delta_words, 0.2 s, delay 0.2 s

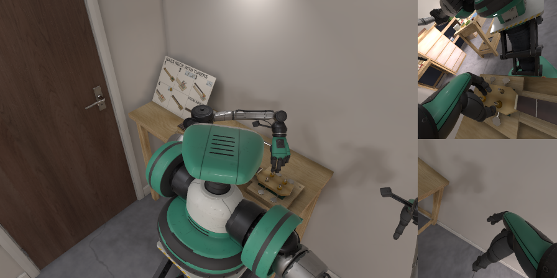R 618 804 514, 1 100 0, 67 0 74, 96, tips 15 -11 123, 24 105 124, 6 105 125, -10 40 66, -21 39 59. L 284 914 877, -1 100 0, 0 0 100, 33, tips 15 -23 125, 23 -71 125, 6 -71 126, -10 -41 66, -21 -39 60. Base. Camera 1890, 0 65 76, 100 0 0

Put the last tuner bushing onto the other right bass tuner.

R left 1 away 1t500499500i500501500m500501500r500500500l500500500 L left 1 away 1 open 1t500500500i500500501m500500500r500500501l500500500 B499546498
